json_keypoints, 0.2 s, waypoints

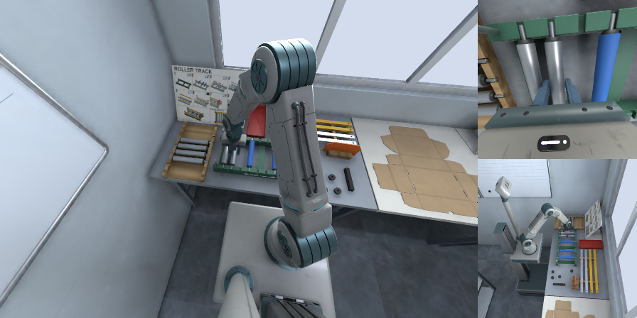R 448 247 47, 0 0 -100, 0 -100 0, 31. Base. Camera -9 160 731, 52 7 -85, 14 -99 0
{"arm": {"points": [447.3, 247.2, 167.5, 447.5, 272.6, 47.5, 447.6, 221.5, 47.5]}, "base": [0.0, 0.0, 0.000]}

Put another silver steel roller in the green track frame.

{"arm": {"points": [447.6, 246.3, 177.3, 447.7, 271.7, 57.3, 447.8, 220.7, 57.4]}}
